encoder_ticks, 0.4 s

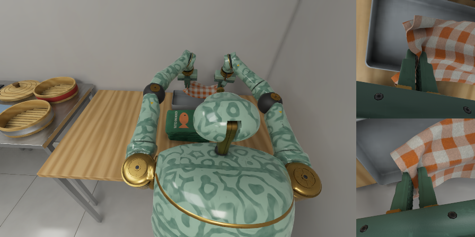R joints 123 5 -85 38 -127 104 1, 763 -96 157, 33 6 -94, -1 100 6, 9. L joints 128 5 -103 39 -108 96 4, 764 105 157, 33 -3 -94, -1 -100 3, 4. Torso joints 136. Base. Camera -128 108 700, 73 4 -68, 7 -100 1
3442,2103,1081,2481,599,3228,2055,9,3507,2110,880,2488,820,3140,2090,4,136,0,0,2048

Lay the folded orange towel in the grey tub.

3442,2102,1081,2479,598,3228,2055,5,3507,2111,880,2489,820,3139,2090,0,136,3,-13,2048
